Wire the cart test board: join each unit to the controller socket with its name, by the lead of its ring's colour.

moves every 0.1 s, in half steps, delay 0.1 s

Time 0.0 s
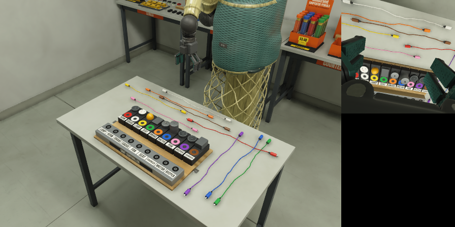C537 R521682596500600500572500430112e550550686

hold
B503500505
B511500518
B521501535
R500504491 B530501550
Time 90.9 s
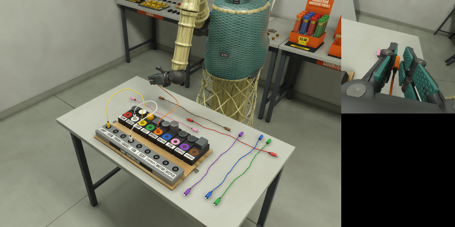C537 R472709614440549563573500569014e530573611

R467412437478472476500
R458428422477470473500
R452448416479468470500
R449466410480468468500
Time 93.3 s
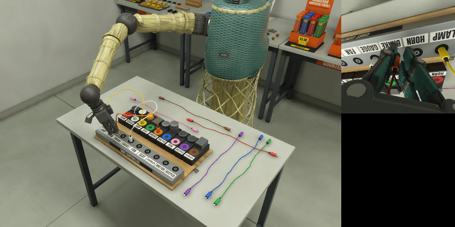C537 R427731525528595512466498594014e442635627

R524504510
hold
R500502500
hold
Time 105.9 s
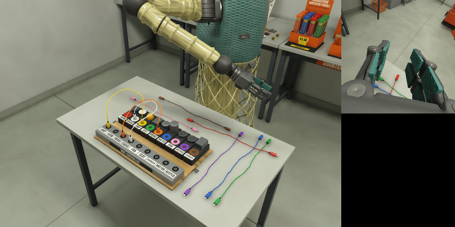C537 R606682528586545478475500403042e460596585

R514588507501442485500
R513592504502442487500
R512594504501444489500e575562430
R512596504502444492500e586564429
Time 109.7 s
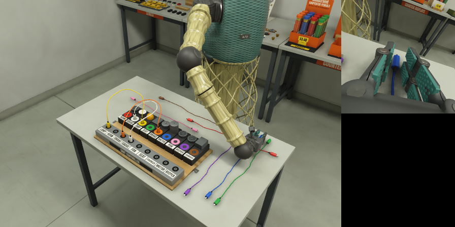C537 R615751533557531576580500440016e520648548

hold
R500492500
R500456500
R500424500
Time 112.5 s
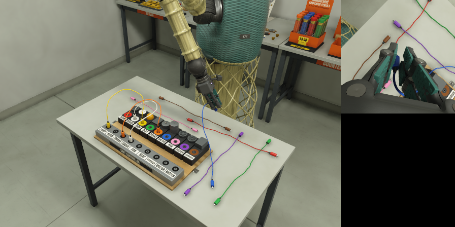C537 R553710548542590487470500405014e484554592

R433498460515550532500
R434498457517548529500e669458470
R433500451520548528500e669480465
R429502449521548526500e674502459
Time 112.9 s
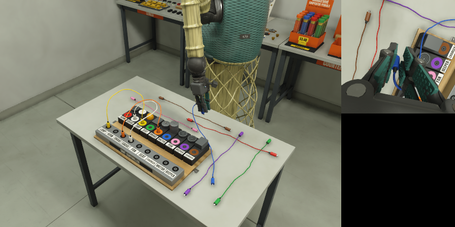C537 R538710540517598487437500422014e515541588

R426502446522546524500e666524453
R425502443525546521500e647546446
R424502442525544517500e618564442
R420504441524542514500e588578439
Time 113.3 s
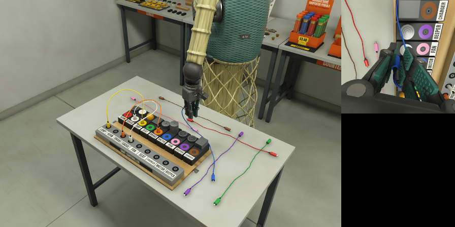C537 R521710529499600502414500449014e547545579

R415510442525540512500e550588435
R412518443523538511500e517596435
R418538449521534508500
R427560457520532505500
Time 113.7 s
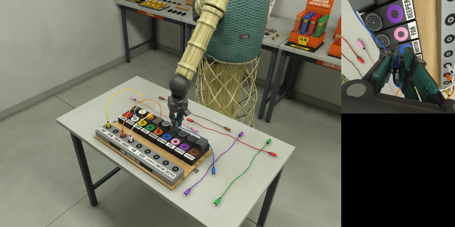C537 R503713516494598521403500477014e558563565

R452580485514522503500
R480588517508512502500
R496562545
R501528556
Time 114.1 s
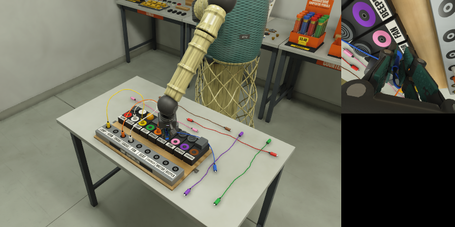C537 R494730515497595532400499492014e553584554

R501506538497500501500
R501502516
hold
hold
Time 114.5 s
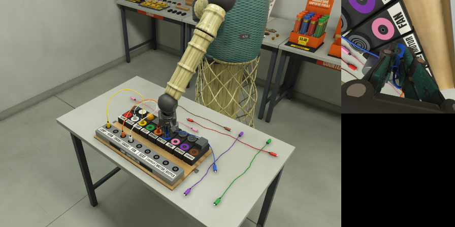C537 R493732522496595531400499492014e552583554

hold
hold
hold
R500498500
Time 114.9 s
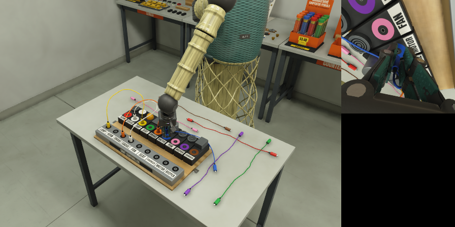C537 R493732522496595531400499492014e552584554

hold
hold
hold
R502506501
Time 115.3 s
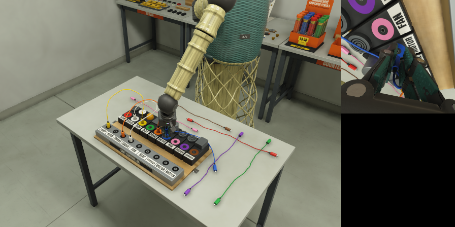C537 R493732522496595531400499492014e552583554

R501514503
R501514503
R502510501
R502508501
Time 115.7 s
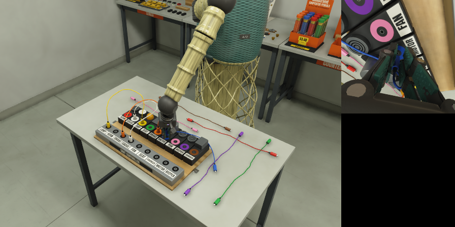C537 R493734522496595531400499492014e552585554

R502510501
R500514500
R500516500
R502518501
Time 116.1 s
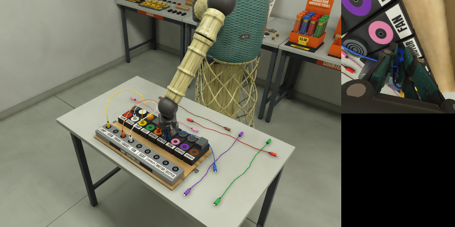C537 R493736522496595532400499492014e552587553

R502520501499500502500
R502522501
R502520501
hold
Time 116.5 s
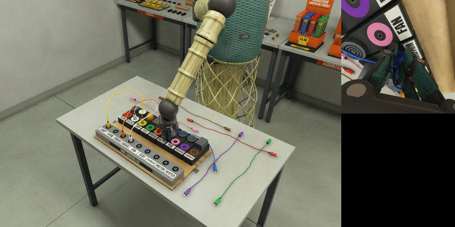C537 R493737522495595532400498492014e552589552

hold
R499510502
R499500502
R500498500
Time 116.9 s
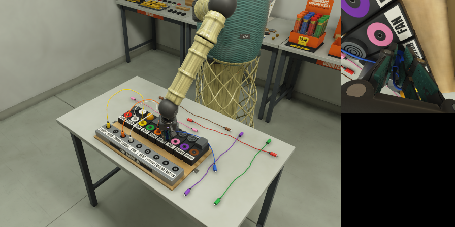C537 R493737522495595532400498492014e553589552

R502498501
hold
hold
R500498500500500500515
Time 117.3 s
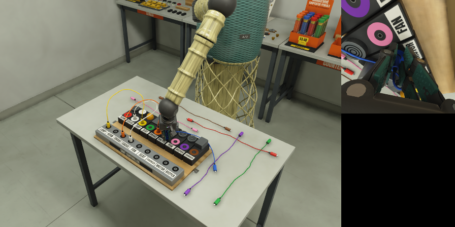C537 R493737522495595531400498492014e552588552

hold
hold
hold
R502480501
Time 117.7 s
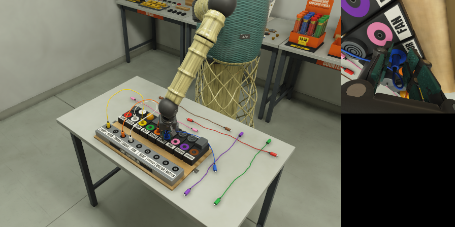C537 R493737522495595531400498492030e552588552

R502446501498500499500
R516420490489504499500
R539412475476508499500e507404546
R561424461465510498500e506402552
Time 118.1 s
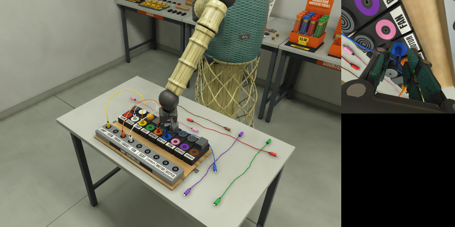C537 R496725520497597526400498494030e554579556

R576448450459510498500
R582470447454512498512
R581480444449514499500
R578486451448514501500
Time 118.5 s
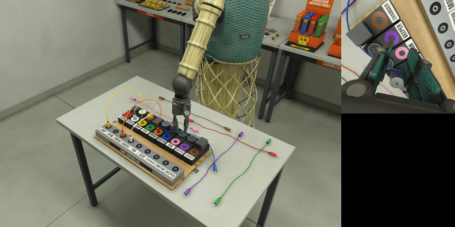C537 R512715509499600494400499503034e555560567

R571490459452514503500
R569494460452514503500
R566502461454512504500e334514512
R564508460455512505500
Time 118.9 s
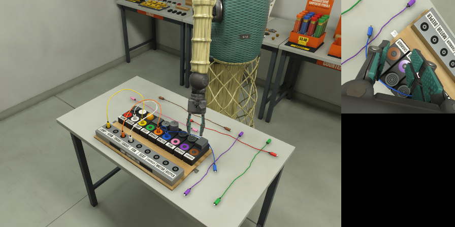C537 R528713500493591459401499514042e535552574

R571520459453512506500
R578534460449512508500e433606447
R570554463448512510500e489624428
R562574470453512510500e533636420
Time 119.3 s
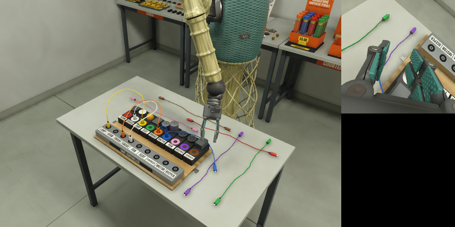C537 R543718492483571432403499523042e515566568

R549590482458510508500e551644423
R533596492462508508500
R517586497474504507500e518632455
R506574501485502504500e467618477
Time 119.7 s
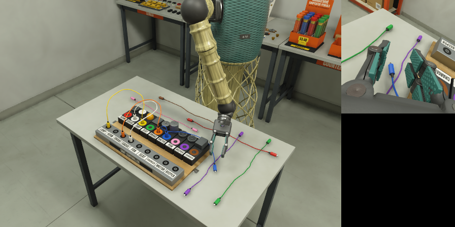C537 R552737488473548416405500531042e524594552

R499546502493502501500e460576491
Re479532498
hold
hold
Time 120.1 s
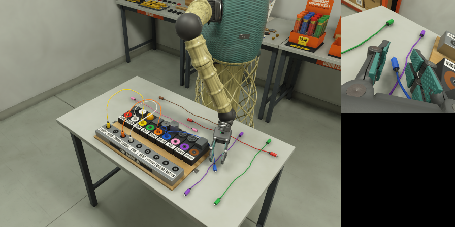C537 R552744488472544415405501532042e520610549

hold
hold
R497502501
R498504499
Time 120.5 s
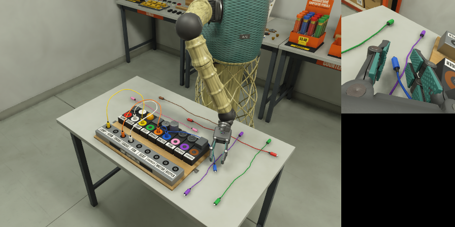C537 R552744488472544415405501532042e519610549

R498504499
hold
hold
hold
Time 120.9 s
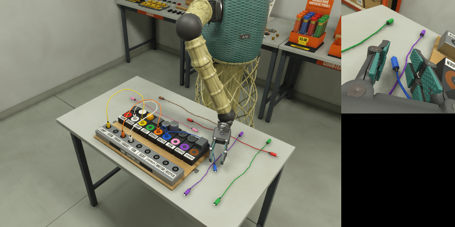C537 R552745488472544415405501532042e519611549

R502494501
R502466501500496500500e455486514
R499440497504490500500e431460526
R489446486521480495500e433430536
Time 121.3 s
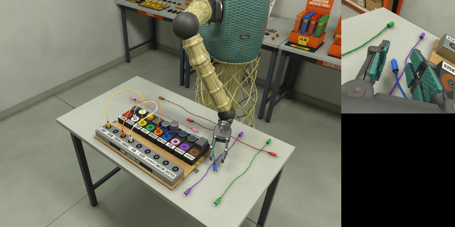C537 R552740488473544414405500530042e515610550

R487464476538472492500e441416542
R490488475546474492500e472418535
R495506478550480493500e522426518
R498510481546486493500e563432504
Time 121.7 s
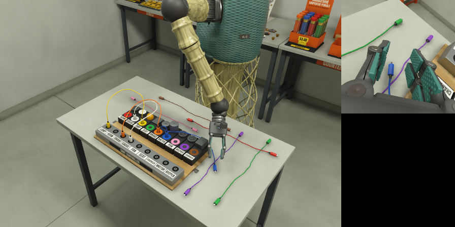C537 R550735483490567427401500512042e505594558

R502508487538490494500
R502508492532492498500
R501510494531494500500
R501512494530496499500
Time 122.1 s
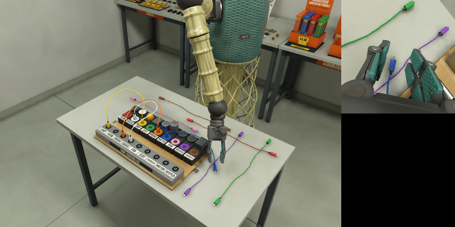C537 R549738481498585447400500505042e519583558

R504510493527496500500
R503508495524496501500
R503506495522496500500e659522498
R502510496522496500500
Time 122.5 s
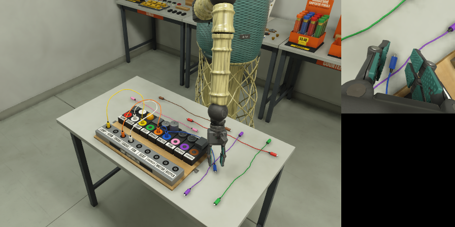C537 R549740479500594465400500501042e553579556

R499520497521496502500
R501530498517498502500
R503522499511500501500
hold
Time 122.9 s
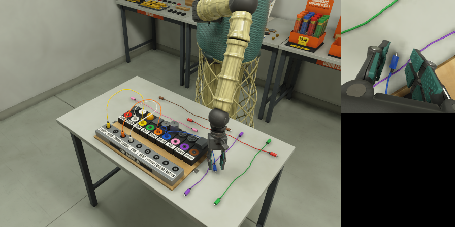C537 R550744478500598478400500499042e574589555

hold
hold
R500500500
R501500498
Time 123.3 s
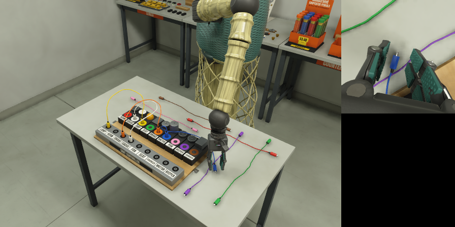C537 R550744478500598479400500499042e576590555

hold
R502498501
hold
hold
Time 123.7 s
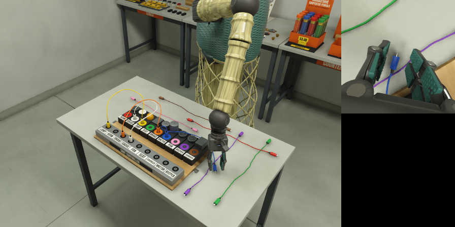C537 R550744478500598479400500499042e576590555

hold
R500502500
R501506503
R500510504
R500510504500502500500
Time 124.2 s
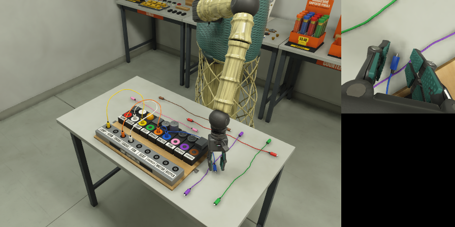C537 R550745478500598479400500499042e576591555

R500510504500502500485
R499510502
R500510500
R500510500
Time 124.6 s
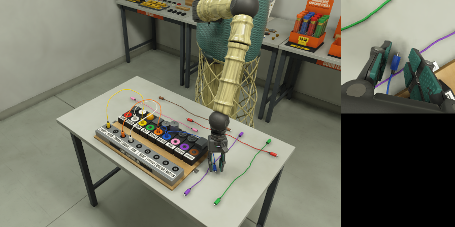C537 R550747479500598479400500500027e576592554

R500510500
R500512500
R502512501
R502510501
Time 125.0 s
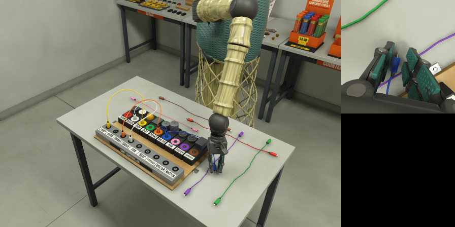C537 R550750479500598479400500500027e575594554

R500510500
R500510500
R500510500
R500500500
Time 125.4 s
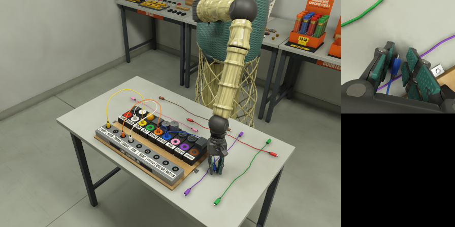C537 R550752479500598479400500500027e575596553

hold
hold
hold
hold
